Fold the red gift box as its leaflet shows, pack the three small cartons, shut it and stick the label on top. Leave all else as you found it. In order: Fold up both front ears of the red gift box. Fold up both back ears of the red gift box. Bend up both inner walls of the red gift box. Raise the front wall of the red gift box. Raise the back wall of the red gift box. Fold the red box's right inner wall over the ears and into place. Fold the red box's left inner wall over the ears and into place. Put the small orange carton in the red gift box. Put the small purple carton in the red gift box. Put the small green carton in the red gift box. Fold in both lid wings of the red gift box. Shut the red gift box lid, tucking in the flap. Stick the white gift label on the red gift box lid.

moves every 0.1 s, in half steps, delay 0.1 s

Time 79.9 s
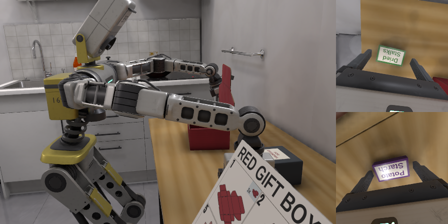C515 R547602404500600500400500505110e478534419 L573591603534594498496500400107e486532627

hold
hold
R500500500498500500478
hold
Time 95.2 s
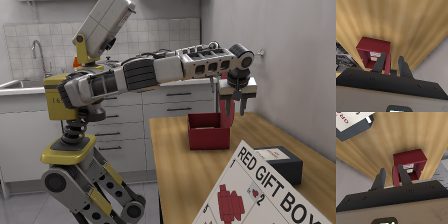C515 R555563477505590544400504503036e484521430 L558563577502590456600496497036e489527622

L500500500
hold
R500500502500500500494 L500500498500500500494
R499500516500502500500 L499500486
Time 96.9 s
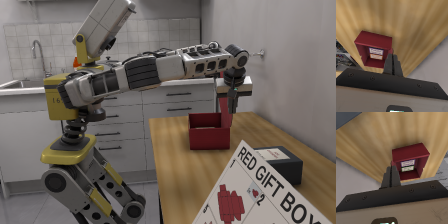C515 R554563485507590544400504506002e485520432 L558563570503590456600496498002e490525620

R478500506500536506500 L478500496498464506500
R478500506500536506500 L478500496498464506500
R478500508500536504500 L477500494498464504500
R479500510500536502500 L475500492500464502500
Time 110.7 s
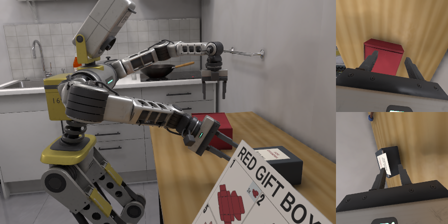C515 R549584443584551483447585494034e455532403 L550567556499600500600501493075e494514602

R554506498500498500500
R554506498
R538502497500500500480
R522494498
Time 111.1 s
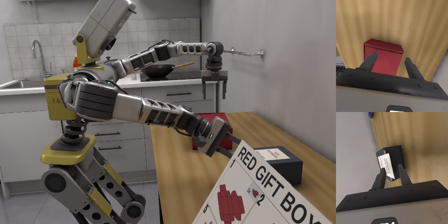C515 R557585443584552484447585494034e460532406 L550567556500600500600500494075e494513602

R510490499500500500483
R502490500
R498502498
hold
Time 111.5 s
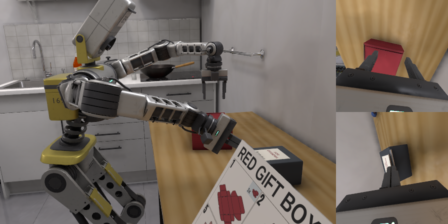C515 R560582443585550484448585494000e462531407 L550567556500600500600500494075e494513602

R496502498
R498478498
R498448498e490476497
R486416501e477462494
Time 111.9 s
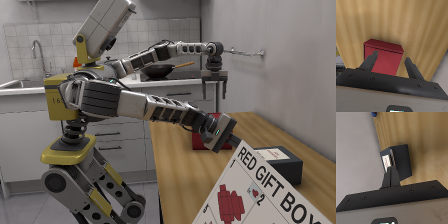C515 R561580443584551484448585494000e462530407 L550567556500600500600500494075e494514602

R476408504
R482440503
R494478500
hold
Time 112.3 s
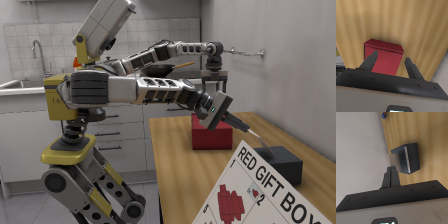C515 R557565443584551484447585494000e457524406 L550567556500600500600500494075e494513602

hold
R489498545500502498500 L505500456500500500475
R476498588500506500500 L509498409500500500460
R472498608500508500500 L510498389500500500468
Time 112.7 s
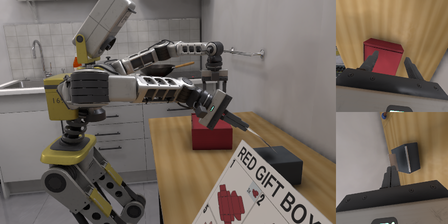C515 R557564443584551483447585494000e458523406 L550567556500600500600500494072e495514599

R472498606500508500500e570470557 L510500393500500500465
R472496608500506500500e571468567 L510498393
R474496606500506500500e570472577 L509498399
R472498606500506500500 L505500435
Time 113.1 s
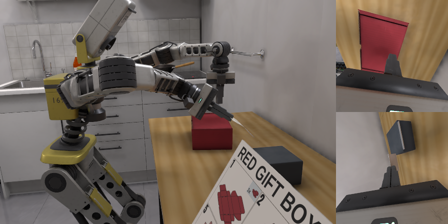C515 R550563469583551479447585497000e473518418 L553566530499600500600501494000e498516576

R472496606500506500500
R472496608500508500500
R474496606500508500500
R473498604500506500500
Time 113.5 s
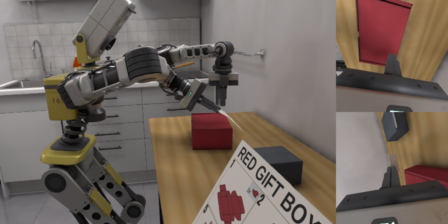C515 R544562492582551474447585500000e487514438 L553566522499600500600501493000e497519566

R472496606500506500500e532492614
R472496608500506500500e519480621
R473500600500506500500e506478614 L500502500
R484518561e503498574 L496516500
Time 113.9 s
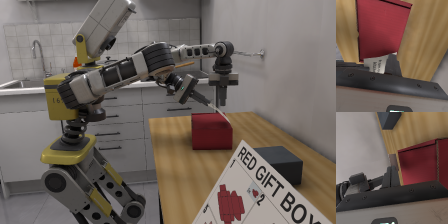C515 R538561515581551470447585502000e494512462 L553566522500600500600500493000e497518566

R491538521 L492530501
R486554501e507520516 L492538499
R474560502e502506524 L490540499
R474558502e502508526 L490542501
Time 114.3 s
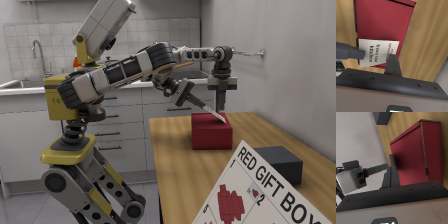C515 R535568523580551469447585503000e495514473 L552571522500600500600500493000e498520569

R484550499 L492540503
R492530499 L496526500
R498510500
hold
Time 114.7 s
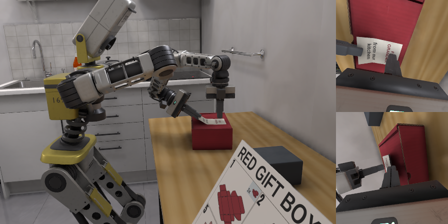C515 R531578523580551469447585503000e496516477 L550579522500600500600500493000e499522572

hold
R498500502 L500516502500498500500
R496500502 L498530504
R496500502 L498526504500498500500
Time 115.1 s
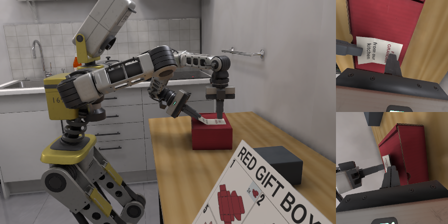C515 R531578523580551469447585503000e496516477 L550580522500600500600500494000e499522573

R498500502500500500512
hold
hold
hold
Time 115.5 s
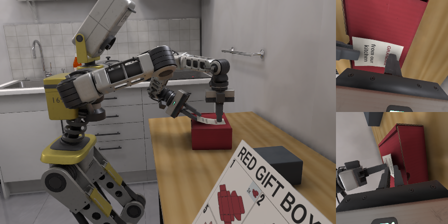C515 R530579524580551469448585503012e496516478 L550583522500600500600500495000e500523574

R498498500
R488490505
R475482510e489476517
R463476515e482462529
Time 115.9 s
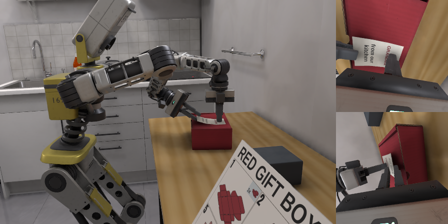C515 R529578524580551469447585503012e495516478 L550583522500600500600500495000e500523574

R461474511500500500512e478454528
R469482482e476446504 L500492500
R480490449500500502523e480450473 L494480500
R487494431 L466480500
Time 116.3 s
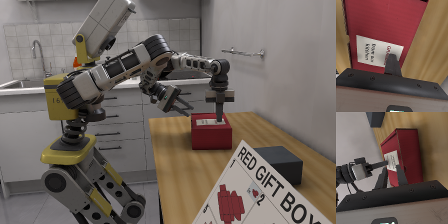C515 R521573525581551469448585503024e491506482 L550582522500600500600500495000e499523573

R487494429500502500513 L438494502e495464548
R487494431 L450514504
R487494435 L478526502
R493498458 L498522500
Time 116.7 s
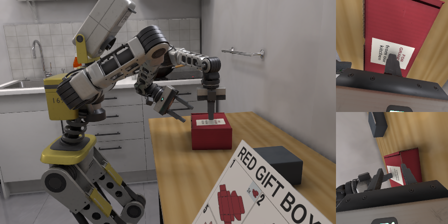C515 R519572512580551469447585504050e489501471 L542580523500600500600500495000e499518581

L500506500500500500500
R500500500 L500492500
L494478500
L464480501
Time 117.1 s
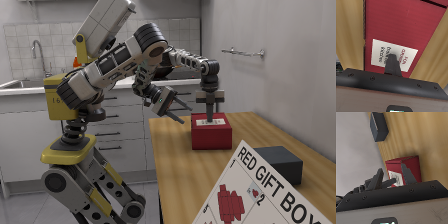C515 R517571505580551469447585504050e488500466 L540582523500600500600500495000e499519581

L438494502
L452514503
L480526501
L498524500
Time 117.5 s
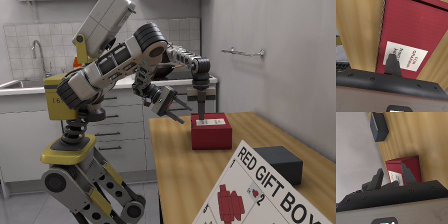C515 R517571505580551469447585504050e488500466 L531581523501600500600499495000e498515586

hold
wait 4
R502502500
hold
hold
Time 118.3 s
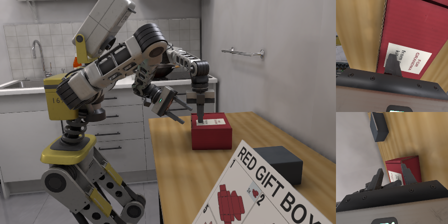C515 R517571505580551469447585504050e488500466 L531583523500600500600500495000e498516586

R502500500
hold
R502498496 L500500502500500500510
R501488484 L500470506500500500508
R498476472 L503436516500500500527
R496468466 L503424538
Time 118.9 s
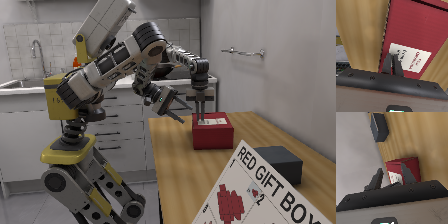C515 R518570502580551469447585504050e488499464 L531579524500600500600500495007e498515587

R498468466 L502436562500500500540
R500468466 L503444574
R498472468 L503450570
R499482480 L503470542
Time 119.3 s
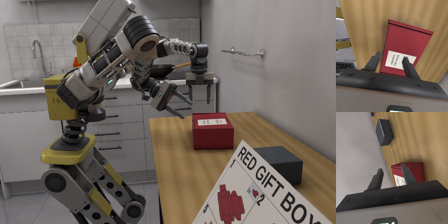C515 R517563495580551469447585504050e483495454 L532565537500600500600499495060e494509597

L501490516
hold
hold
hold
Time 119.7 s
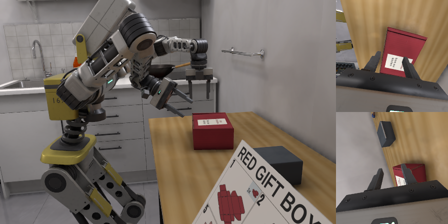C515 R517561493580551469447585504050e481494450 L532563541500600500600500495060e492508602

hold
hold
hold
hold
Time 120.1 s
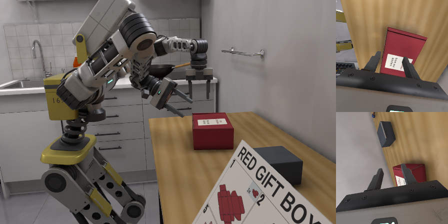C515 R517561493580551469447585504050e481494451 L532563541500600500600500495060e492507601

hold
hold
hold
hold
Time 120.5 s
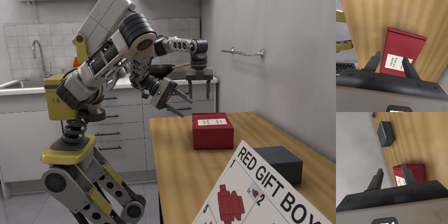C515 R517561493580551469447585504050e481494451 L532563541500600500600500495060e492508601

done
